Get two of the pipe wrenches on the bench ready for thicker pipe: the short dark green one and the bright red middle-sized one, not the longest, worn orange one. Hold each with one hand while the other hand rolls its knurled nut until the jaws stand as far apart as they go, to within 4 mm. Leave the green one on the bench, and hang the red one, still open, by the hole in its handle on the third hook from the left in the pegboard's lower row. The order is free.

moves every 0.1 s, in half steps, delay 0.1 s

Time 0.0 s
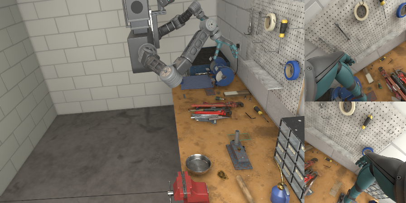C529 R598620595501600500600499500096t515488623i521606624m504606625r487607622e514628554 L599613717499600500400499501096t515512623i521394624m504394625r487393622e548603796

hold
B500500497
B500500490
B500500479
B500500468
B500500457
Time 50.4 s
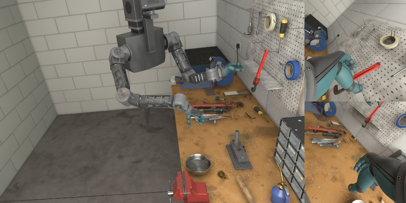C529 R546711559500600500592500539047t515516624i521578625m504578625r488578621e442665580 L638648619595499468468503405058t515490625i521417625m504416625r487416622e559687688

L509406419498546463500e569470518
L497410416500548463500e550474509
L487410416501550465500e544474509
L477414417502550464500e542474509
L466416416502552464500e542472509
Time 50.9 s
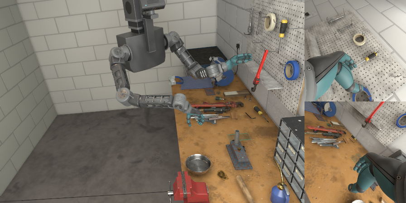C529 R546711559500600500592500539047t515516624i521578625m504578625r488578621e442665580 L635625597569472433436518426058t515490625i521417625m504416625r487416622e572680691

L459424418505552465500e542470509
L451430420507554465500
L442438425509554466500
L435450429512554468500
L428460435515554471500
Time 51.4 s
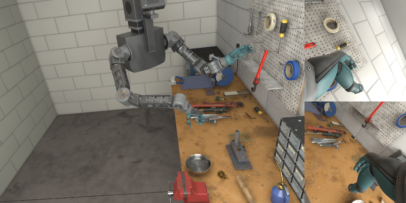C529 R546711559500600500592500539047t515516624i521578625m504578625r488578621e442665580 L621610579528464411419541458058t515490625i521417625m504416625r487416622e582673693

L425470440517556472500
L421482447522556473500e540462518
L421494455524554473500e540460518
L421506464526552474500e536462517
L424516471529552477500e530466517
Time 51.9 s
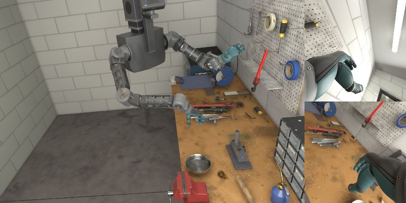C529 R546711559500600500592500539047t515516624i521578625m504578625r488578621e442666580 L599606566478480405422563504058t515490625i521417625m504416625r487416622e591664696

L424526482531552479500e525470516
L429536491536550480500e519476516
L436548501538548481500e514482515
L442552514541546482500e516480519
L451562524543542484500
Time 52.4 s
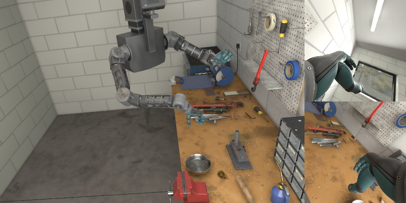C529 R546711559500600500592500539047t515516624i521578625m504578625r488578621e442665580 L579619566437517424448563557058t515490625i521417625m504416625r487416622e596658700

L460566534546540487500
L467570545549538489500
L476572556551536488500
L485570566553534489500
L494570576556532491500
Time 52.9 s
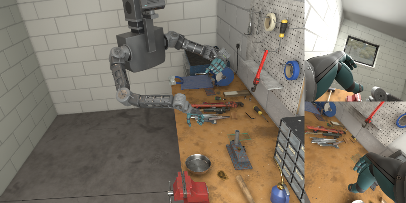C529 R546711559500600500592500539047t515516624i521578625m504578625r488578621e442665580 L572636579423547457474539588058t515490625i521417625m504416625r487416622e601650707

L501566587556530493500
L508560597558526492500e518458536
L514556604558524492500e516458537
L520546611559522494500e514460536
L523540614559520496500e510466535
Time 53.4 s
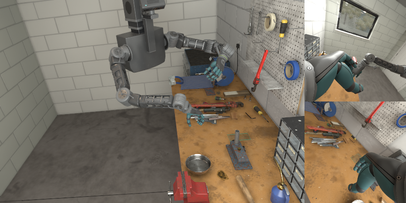C529 R546711559500600500592500539047t515516624i521578625m504578625r488578621e442665580 L574651605421562502496492600058t515490625i521417625m504416625r487416622e605640717

L526532617557516497500e508468535
L528524617555514497500
L530516614553514498500
L525508599545512498500
L520504573533508499500
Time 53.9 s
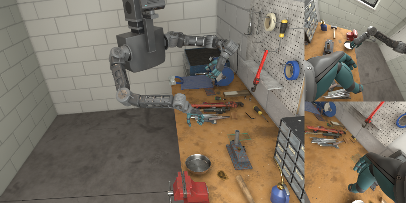C529 R546711559500600500592500539047t515516624i521578625m504578625r488578621e442665580 L581656635425554538506449586058t515490625i521417625m504416625r487416622e606634726

L512502544520506499500
L505500519510504499500
hold
hold
L500500500500500500500
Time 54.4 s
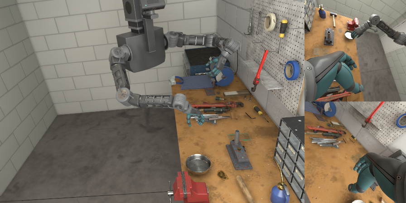C529 R546711559500600500592500539047t515516624i521578625m504578625r488578621e442665580 L583656641426551545508441580058t515490625i521417625m504416625r487416622e606633727

hold
B500500504
B500500511
B500500522
B500500532
B500500542
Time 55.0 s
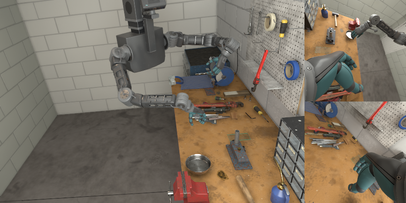C529 R555711565500600500589500545047t515516624i521578625m504578625r488578621e448665578 L586656648424551540503441581058t515490625i521417625m504416625r487416622e604633734

B500500551
B500500560
B500500567
B500500573
B500500579
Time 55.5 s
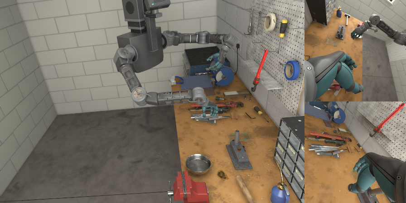C529 R577711583500600500579500561047t515516624i521578625m504578625r488578621e471665576 L592656671417551524487441580058t515490625i521417625m504416625r487416622e592633761

B500500583
B500500586
B500500588
B500500589
B500500589
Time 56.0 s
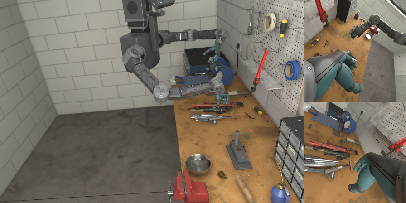C529 R604711619500600500558500582047t515516624i521578625m504578625r488578621e505665581 L592656708414551498464441573058t515490625i521417625m504416625r487416622e566633794

B500500586
B500500583
B500500579
B500500574
B500500567
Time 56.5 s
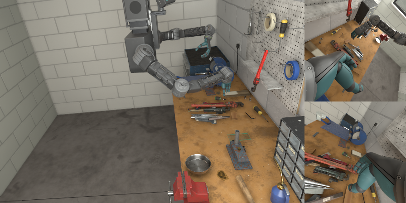C529 R619711663500600500530500595047t515516624i521578625m504578625r488578621e534665595 L580656744418551472444441558058t515490625i521417625m504416625r487416622e532633816

B500500559
B500500551
B500500542
B500500532
B500500522
